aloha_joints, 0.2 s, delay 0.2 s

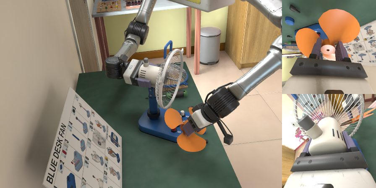R joints 38 -12 -42 56 103 -80 113, 446 216 238, -51 86 -6, 82 46 -34, 69. L joints 39 74 -68 85 -62 47 79, 456 466 140, 23 -53 -82, 97 8 22, 41. Torso joints 465. Base. Camera 983 1041 812, -42 -72 -55, -83 55 -9
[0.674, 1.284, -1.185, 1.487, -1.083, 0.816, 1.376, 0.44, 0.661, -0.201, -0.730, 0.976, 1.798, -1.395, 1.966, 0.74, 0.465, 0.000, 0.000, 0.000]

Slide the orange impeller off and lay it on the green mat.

[0.844, 1.046, -1.330, 1.175, -1.584, 0.990, 1.424, 0.33, 0.662, -0.200, -0.731, 0.979, 1.795, -1.393, 1.967, 0.63, 0.465, 0.000, 0.000, 0.000]
